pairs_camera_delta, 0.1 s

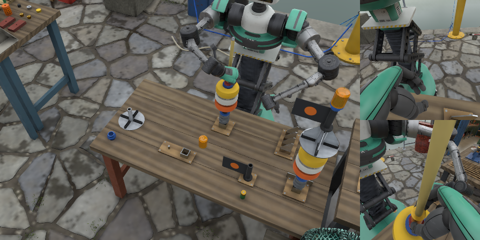R 244 -209 1684, 4 24 97, 100 0 -4, 22, tips 16 26 125, 24 62 126, 7 64 125, -10 40 66, -21 39 60. L 520 -59 1808, 48 56 68, 5 75 -66, 18, tips 15 -30 124, 23 -63 125, 6 -64 125, -10 -40 66, -21 -39 60. Base. Camera 1523, -2 -65 -76

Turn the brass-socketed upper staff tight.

R: position x=+0 y=+0 z=+0 rotation rx=+0.0 ry=-0.1 rz=+0.2 grip=-17 thumb thumb_x=+0 thumb_y=+17 thumb_z=-4 index index_x=-1 index_y=-5 index_z=-2 middle middle_x=-1 middle_y=-7 middle_z=-2 ring ring_x=+0 ring_y=+0 ring_z=-3 little little_x=+1 little_y=+0 little_z=-3 | L: position x=+0 y=+0 z=+0 grip=+1 thumb thumb_x=+0 thumb_y=+0 thumb_z=+0 index index_x=+0 index_y=+0 index_z=+0 middle middle_x=+0 middle_y=+0 middle_z=+0 ring ring_x=+0 ring_y=+0 ring_z=+0 little little_x=+0 little_y=+0 little_z=+0 | base forward=+0 left=+0 turn_left=+0.0
